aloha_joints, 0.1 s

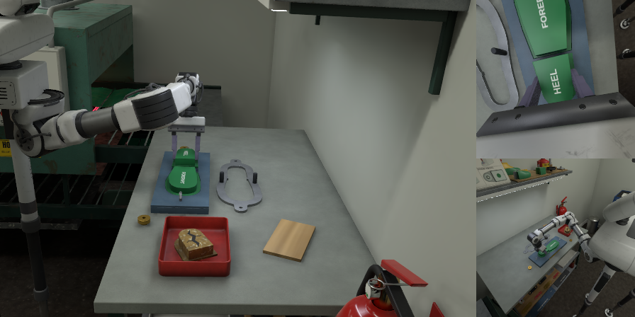R joints 28 109 -87 115 107 -105 -4, 613 153 56, 0 -35 -94, -100 -1 0, 56. Torso joints 526. Base. Camera 685 -1203 607, 6 92 -38, 100 -4 5
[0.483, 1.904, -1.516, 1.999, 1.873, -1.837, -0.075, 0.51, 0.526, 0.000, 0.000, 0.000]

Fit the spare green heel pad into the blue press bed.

[0.479, 1.901, -1.521, 1.996, 1.868, -1.836, -0.074, 0.36, 0.526, 0.000, 0.000, 0.000]
